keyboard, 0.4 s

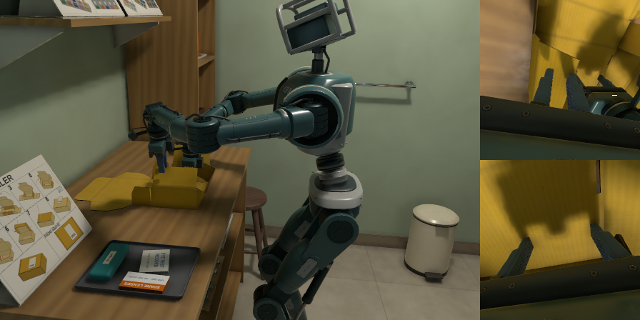R -174 634 1475, -2 100 0, 9 0 100, 90. L -253 509 1336, 3 97 25, 9 -26 96, 22. Base. Camera 649, 1 34 94, 100 -2 0

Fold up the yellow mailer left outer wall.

L> a7 r39 s12 k4 e9 j2 z58
